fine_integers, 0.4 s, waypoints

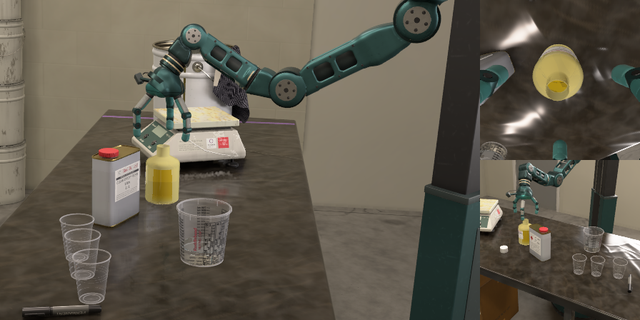R 543 369 183, 0 0 -100, -34 -94 0, 121, tips 0 -69 152, 60 34 153, -60 35 153. Camera -942 1549 648, 69 -67 -27, -69 -72 5
54283,36869,18264,-30909,5440,-38,12146,0,-6908,15216,5975,3450,15288,-5976,3450,15289

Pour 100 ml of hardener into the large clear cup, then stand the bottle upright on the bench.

54285,36867,17264,-30926,5387,-68,10968,0,-5897,15215,5325,3100,15188,-5326,3100,15189
